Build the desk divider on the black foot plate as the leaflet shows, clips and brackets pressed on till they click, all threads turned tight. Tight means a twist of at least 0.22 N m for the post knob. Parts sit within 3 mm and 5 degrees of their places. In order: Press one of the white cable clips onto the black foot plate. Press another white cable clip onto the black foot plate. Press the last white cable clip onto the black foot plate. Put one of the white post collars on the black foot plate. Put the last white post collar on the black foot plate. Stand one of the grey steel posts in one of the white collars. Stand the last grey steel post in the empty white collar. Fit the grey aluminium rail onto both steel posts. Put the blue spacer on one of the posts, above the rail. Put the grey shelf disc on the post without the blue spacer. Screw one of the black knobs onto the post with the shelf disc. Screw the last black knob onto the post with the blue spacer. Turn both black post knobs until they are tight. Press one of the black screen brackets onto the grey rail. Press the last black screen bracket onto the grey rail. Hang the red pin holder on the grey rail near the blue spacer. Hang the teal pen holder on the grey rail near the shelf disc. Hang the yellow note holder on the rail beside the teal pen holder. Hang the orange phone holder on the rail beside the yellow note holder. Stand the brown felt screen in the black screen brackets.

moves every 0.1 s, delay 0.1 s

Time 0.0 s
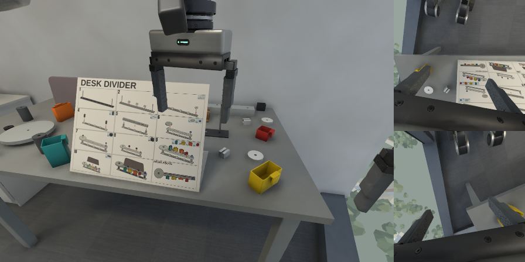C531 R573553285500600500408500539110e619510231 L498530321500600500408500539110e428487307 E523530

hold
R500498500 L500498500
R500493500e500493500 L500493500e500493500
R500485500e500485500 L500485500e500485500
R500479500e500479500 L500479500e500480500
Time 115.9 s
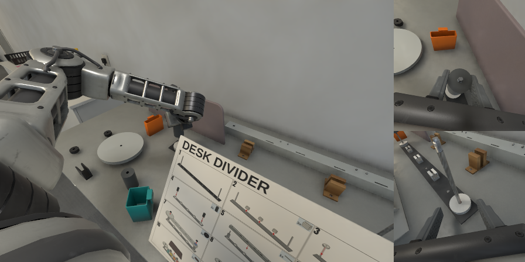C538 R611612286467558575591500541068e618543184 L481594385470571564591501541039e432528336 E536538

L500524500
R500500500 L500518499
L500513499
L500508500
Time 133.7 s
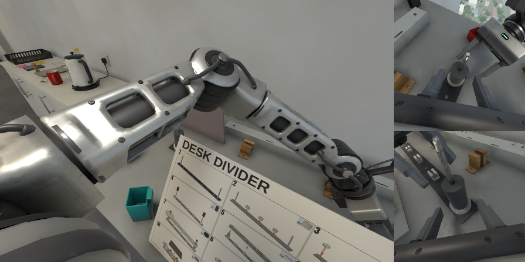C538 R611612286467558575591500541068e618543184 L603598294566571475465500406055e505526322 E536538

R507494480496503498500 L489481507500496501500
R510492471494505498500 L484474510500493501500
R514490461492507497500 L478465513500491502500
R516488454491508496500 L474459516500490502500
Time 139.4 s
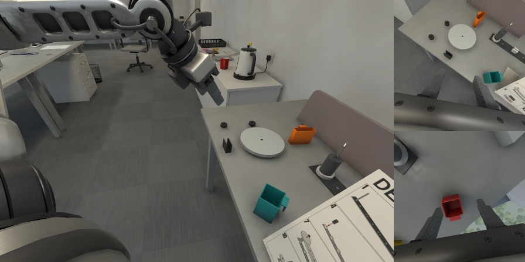C538 R655601154511599496593488465068e582528135 L509547349548582532556500417055e412506320 E536538

B500500575
B500500571
B500500567
L501500500 B500500562
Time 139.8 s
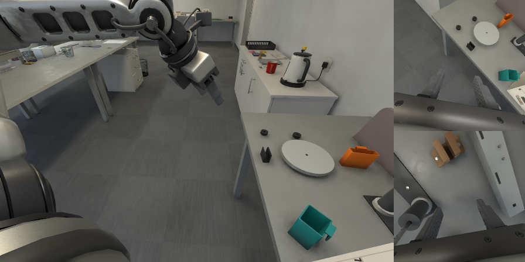C538 R655601154511599496593488465068e583528135 L509547349548582532556500417055e412506320 E536538

R500500499 B500500556
B500500550
B500500543
B500500536
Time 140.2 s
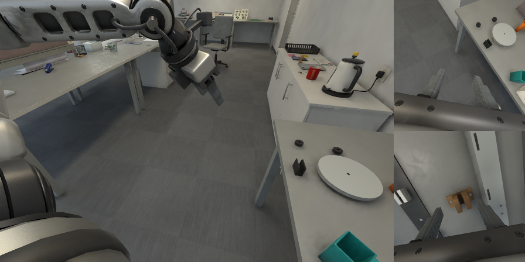C538 R655600153511599496593488465068e582528135 L510547349548582532556500417055e412506320 E536538

R500500499 B500500529
L501500500 B500500522
B500500514
R499500499 L501500500
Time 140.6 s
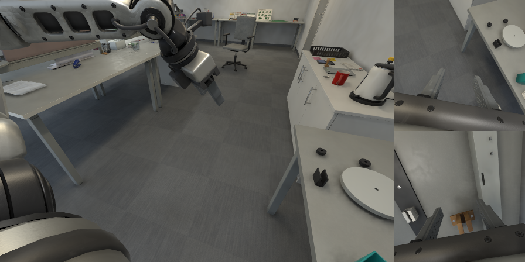C538 R655600153511599496593488465068e582528135 L510547349548582532556500417055e412506320 E536538

hold
hold
hold
hold
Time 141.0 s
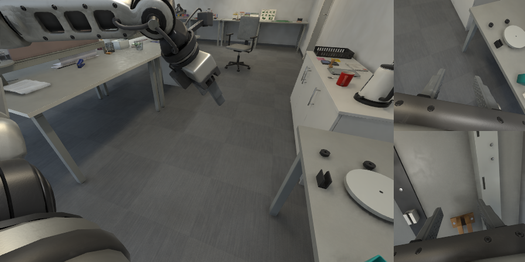C538 R655600153511599496593488465068e582528135 L510547349548582532556500417055e413505320 E536538

E496500
E480500
E455500
E425500
E396500
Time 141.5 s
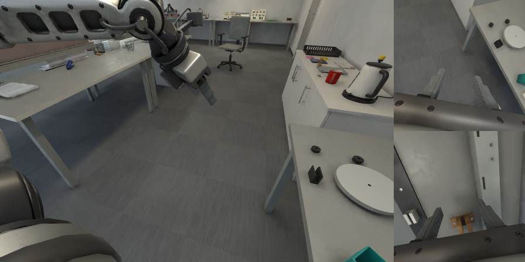C538 R660600164511599496595488471068e589528141 L502547349545582536562500421055e406505313 E532538

E371500
E352500
E339500
E332500
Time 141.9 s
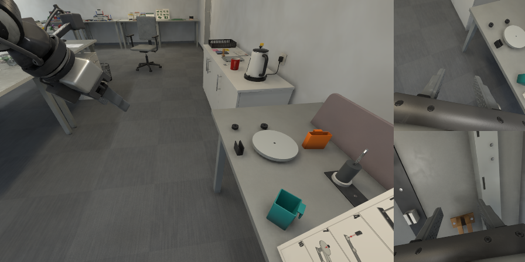C538 R672600250512599502597488521068e621528195 L444547335522582553592500461055e378505258 E503538

E333500
E341500
E356500
E377500
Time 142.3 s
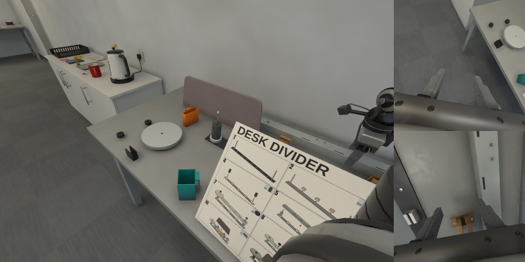C538 R616600359507599510559488580068e614528284 L389547272482582555595500532055e390505171 E462538

E403500
E434500
hold
hold
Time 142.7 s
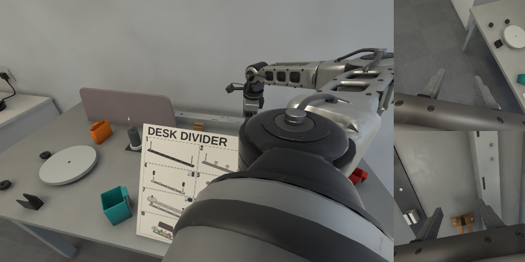C538 R546600398502599512517488598068e578528330 L382547218459582541570500571055e429505128 E435538

hold
hold
hold
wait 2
R501501505
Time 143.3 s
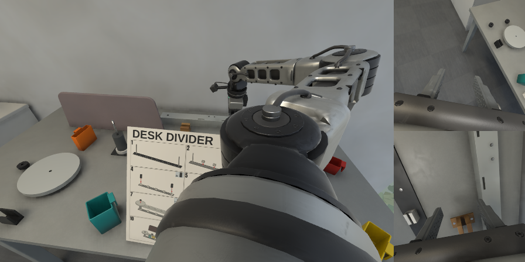C538 R537600400501599512511488599068e572528334 L383547211457582538566500575055e435505124 E432538

R502502512
R503503523
R505505532500500500510
R506506536
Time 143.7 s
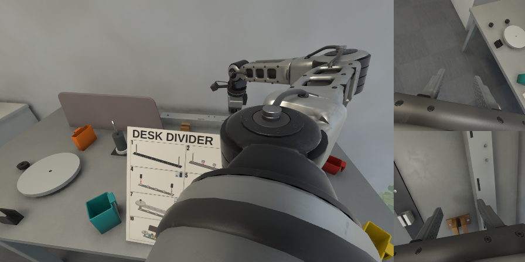C538 R537601405501599512511488599068e569528337 L383547211457582538567500575055e435505124 E432538

R506505535
R505503527
R503502517
R502501508
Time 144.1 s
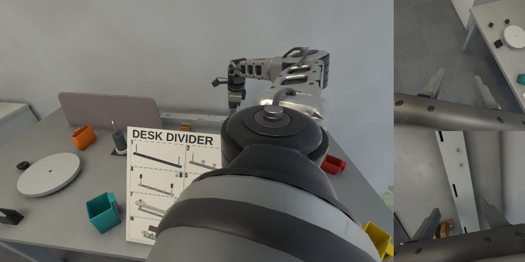C538 R540603419501599511511489599078e558531346 L383547211457582538567500575055e435505124 E432538

hold
hold
hold
R500504500
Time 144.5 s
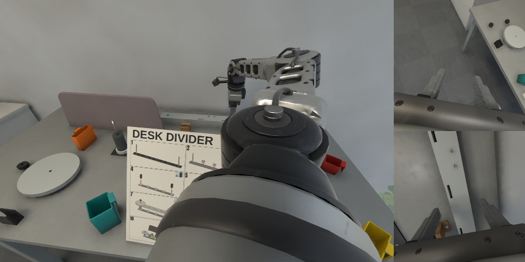C538 R540604421501599512511488599078e556531347 L383547211457582538566500575055e435505124 E432538

R500509501
R500517502
R499522502
R500521502501500500500
